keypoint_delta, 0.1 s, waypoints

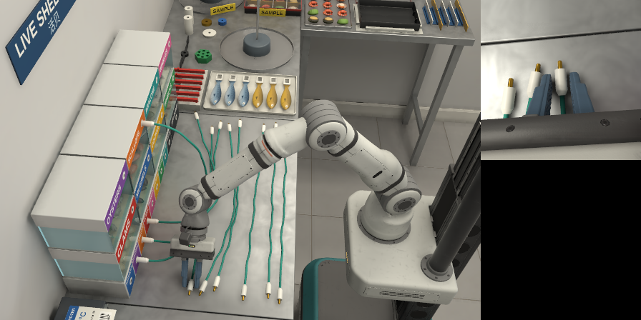R -122 1165 647, -6 77 -63, -100 0 10, 21. Base. Camera 1181, 1 73 68, 100 -1 0

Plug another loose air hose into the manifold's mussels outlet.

R500500500479500502521500498
